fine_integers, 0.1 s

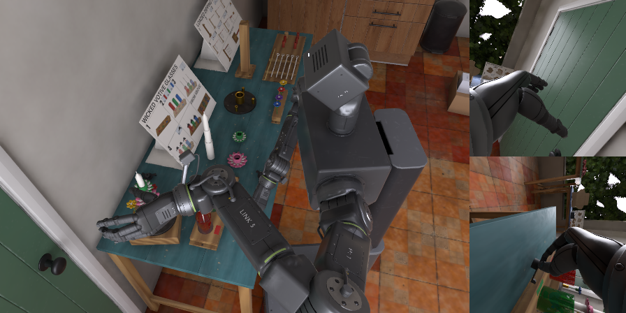R 279 -97 848, 67 -2 -74, 3 100 1, 2, tips 13 27 104, 13 47 105, 5 37 60, -8 33 53, -17 33 48. L 541 233 1449, 91 -33 -26, -39 -90 -21, 81, tips 13 10 103, 18 -89 104, 3 -89 105, -11 -90 102, -24 -88 86. Base. Camera 298 611 2066, 2 -62 -78, -100 3 -5
27914,-9746,84764,381,24025,-62,222,1262,2727,10434,1347,4722,10514,528,3696,5972,-800,3345,5319,-1748,3327,4803,54105,23338,144900,23341,-6854,18600,8060,1267,1031,10331,1773,-8900,10427,334,-8949,10526,-1053,-9013,10209,-2363,-8788,8574,0,0,0

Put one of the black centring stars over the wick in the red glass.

28007,-9629,85660,2102,25937,-566,0,1280,2953,10345,1350,4502,10439,524,3687,5952,-800,3445,5219,-1748,3327,4703,54058,23351,144918,23328,-6869,18613,8060,1267,1031,10331,1773,-8900,10427,334,-8949,10526,-1053,-9013,10209,-2363,-8788,8574,17,5,0
